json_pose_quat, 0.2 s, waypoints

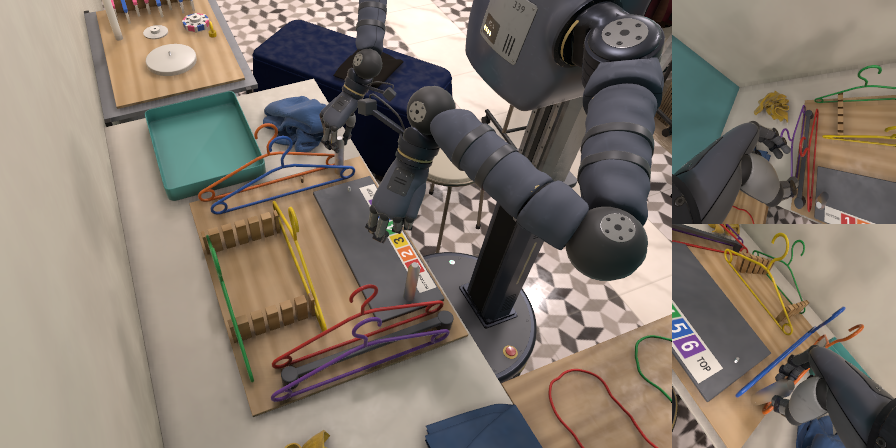R 338 -273 117, 0 0 -100, 94 34 0, 18, tips 15 31 124, 24 64 125, 6 64 125, -10 40 62, -21 39 56. L 438 200 369, -14 -19 -97, -77 -60 22, 35, tips 15 -23 124, 23 -73 125, 6 -73 125, -10 -40 65, -21 -39 59. Base. Camera 752 750 1111, -23 -59 -77, -93 37 0
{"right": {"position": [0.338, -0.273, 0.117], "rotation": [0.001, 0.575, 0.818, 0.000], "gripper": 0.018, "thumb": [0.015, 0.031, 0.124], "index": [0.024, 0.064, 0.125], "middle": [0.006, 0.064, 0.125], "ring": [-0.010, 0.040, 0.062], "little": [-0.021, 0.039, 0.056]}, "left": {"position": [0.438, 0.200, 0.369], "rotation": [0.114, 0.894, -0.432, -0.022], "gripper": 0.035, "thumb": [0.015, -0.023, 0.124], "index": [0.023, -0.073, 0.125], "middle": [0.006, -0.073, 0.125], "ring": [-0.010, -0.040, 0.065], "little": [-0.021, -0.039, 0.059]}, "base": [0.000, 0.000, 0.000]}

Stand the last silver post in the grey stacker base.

{"right": {"position": [0.338, -0.273, 0.132], "gripper": 0.004, "thumb": [0.016, 0.048, 0.119], "index": [0.022, 0.053, 0.121], "middle": [0.006, 0.055, 0.121], "ring": [-0.010, 0.040, 0.059], "little": [-0.020, 0.040, 0.054]}, "left": {"position": [0.413, 0.195, 0.321], "rotation": [0.134, 0.917, -0.374, -0.027], "gripper": 0.044, "thumb": [0.015, -0.019, 0.124], "index": [0.024, -0.076, 0.126], "middle": [0.007, -0.077, 0.126], "ring": [-0.010, -0.040, 0.066]}}
